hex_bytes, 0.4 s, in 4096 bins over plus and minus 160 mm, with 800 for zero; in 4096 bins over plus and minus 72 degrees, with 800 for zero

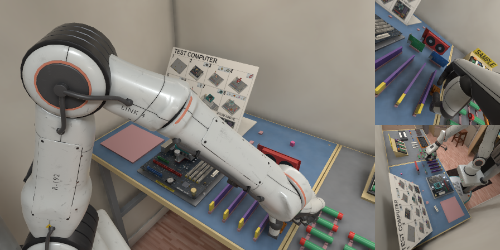R 231 659 479, 0 100 0, 64 0 77, 12, tips 24 43 155, 25 90 157, 9 62 106, -14 57 94, -30 55 85. Base. Camera 667, -2 56 83, 100 4 0

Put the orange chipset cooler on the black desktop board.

8067FE80F800800800F387FF84F8008057C0802800800800800800800800800800800800800
